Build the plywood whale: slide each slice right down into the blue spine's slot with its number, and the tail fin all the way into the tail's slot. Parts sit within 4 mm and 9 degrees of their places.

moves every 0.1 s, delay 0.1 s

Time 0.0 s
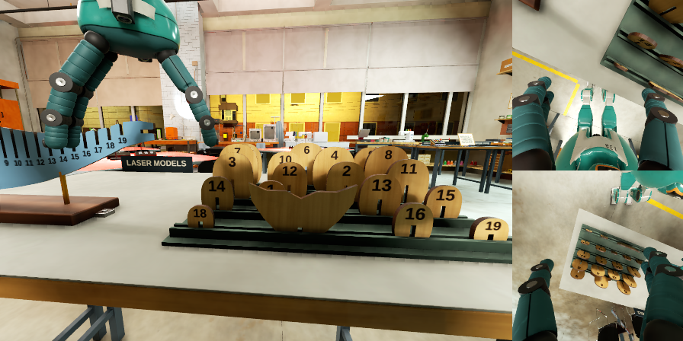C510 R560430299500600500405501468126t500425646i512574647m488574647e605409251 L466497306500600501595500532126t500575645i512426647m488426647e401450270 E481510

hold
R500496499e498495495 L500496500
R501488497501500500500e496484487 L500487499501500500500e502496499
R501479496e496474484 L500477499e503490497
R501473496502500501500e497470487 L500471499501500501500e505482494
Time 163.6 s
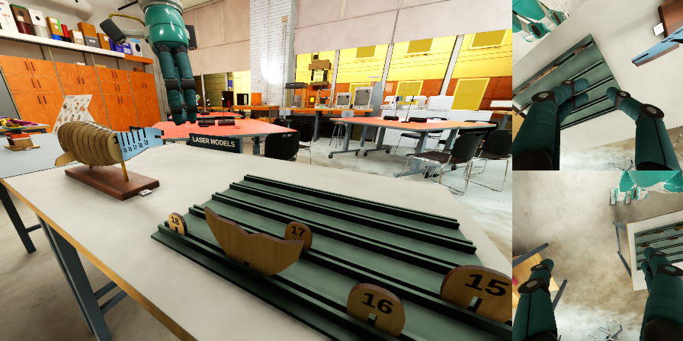C520 R591432208501600500424501565126t500425646i512574647m488574647e563404145 L473505333509599495464508593026t500522645i512479647m488479646e396440313 E541520

L554511470501521497500
L554513469501521498500
L554513469501520498500
L554513469500520497500e558487513
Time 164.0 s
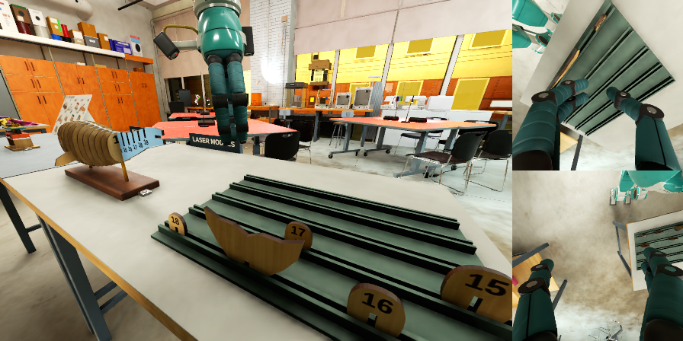C520 R591432208501600500424501565126t500425646i512574647m488574647e563404145 L496511320510599494494506600026t500522645i512479647m488479646e418432321 E541520

L554513469500520497500e560489509
L554512469501519497500
L554512469501518498500
L554513469500517498500
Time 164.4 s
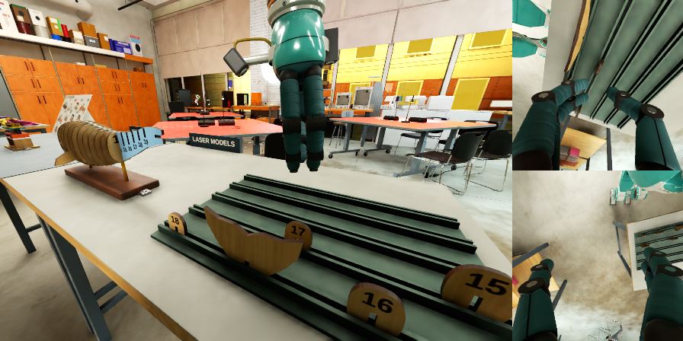C520 R591432208501600500424501565126t500425646i512574647m488574647e563404145 L519516306511599492523505597026t500522645i512479647m488479646e445429324 E541520

L554513469500516498500
L554513469501514498500
L553513470501513498500e557510486
L546513474500510498500e548511485
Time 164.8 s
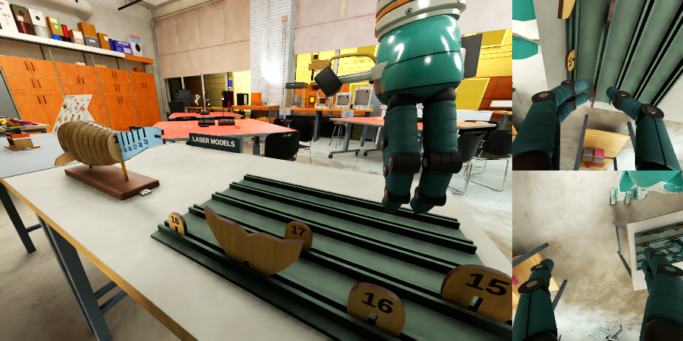C520 R591432208501600500424501565126t500425646i512574647m488574647e563404145 L542522292511599490544504590026t500522645i512479647m488479646e471433320 E541520

L537512479500507499500
L524510486500504499500
L513509492500502499500
L506506497
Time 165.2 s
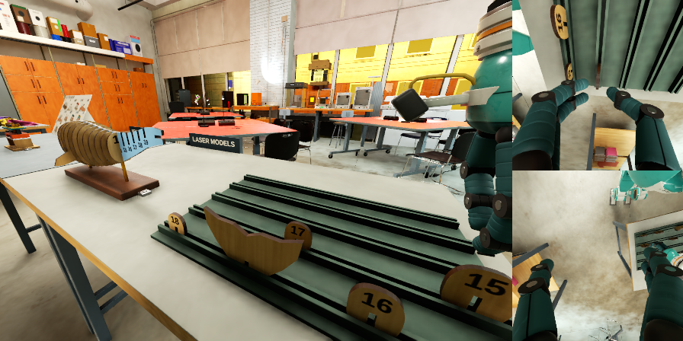C520 R591432208501600500424501565126t500425646i512574647m488574647e563404145 L554526286511599489550504586026t500522645i512479647m488479646e484438316 E541520

L502504499
hold
hold
hold
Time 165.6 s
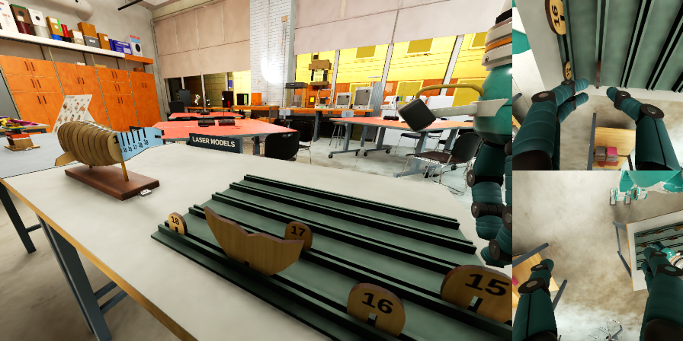C520 R591432208501600500424501565126t500425646i512574647m488574647e563404145 L554527285511599489550504586026t500522645i512479647m488479646e484438316 E541520

L499509500501501499500t500496500i500504500m500504500
L499518499t500495500i500505500
L499520499500501500500i500505500m500504500
L500516499t500495500i500505500m500505500
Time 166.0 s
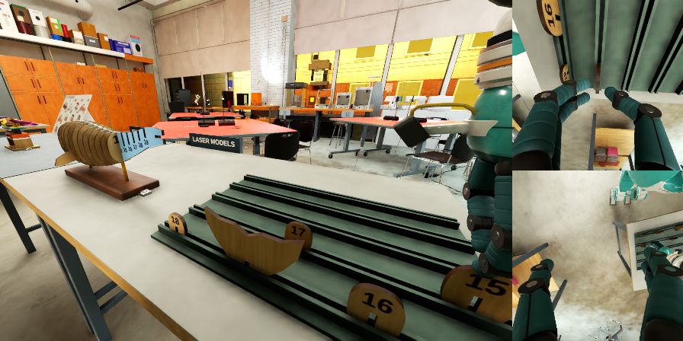C520 R591432208501600500424501565126t500425646i512574647m488574647e563404145 L554533285512599490551503586018t500518645i512483647m488482646e486441316 E541520

L500511500t500495500i500505500
L500507500t500495500i500505500m500505500
Lt500495500i500505500m500505500
L500502500t500495500i500505500m500505500
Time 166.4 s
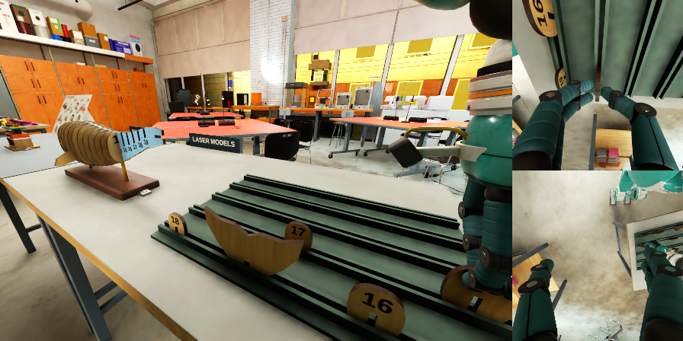C520 R591432208501600500424501565126t500425646i512574647m488574647e563404145 L554536285512599490552503586007t500512645i512488647m488487646e487443316 E541520

Lt500495500i500505500m500505500
Lt500501500i500503500m500505500
L500499500t500495498i500504498m500504499
L500498500t500485492i500511494m500510495
